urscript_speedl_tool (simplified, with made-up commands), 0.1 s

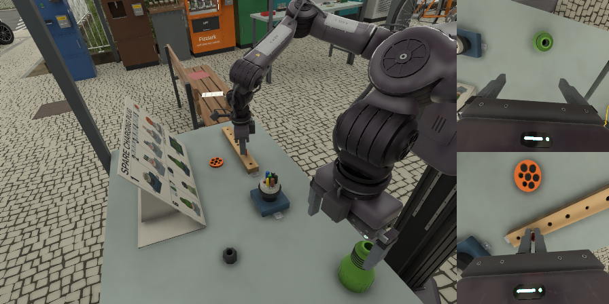R 7 525 678, 0 100 1, 4 -1 100, 7. L 160 379 237, 0 100 0, 47 0 -88, 110. Base. Camera 583, -5 62 79, 100 9 0

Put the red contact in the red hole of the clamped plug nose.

right: speedl(in_tool([0.000, 0.004, -0.073, 0.00, 0.00, 0.00]), a=5)
right: rq_move(255)
left: speedl(in_tool([0.000, 0.000, 0.000, 0.00, 0.00, 0.00]), a=5)
left: rq_move(0)
set_base([0.000, 0.000, 0.00])
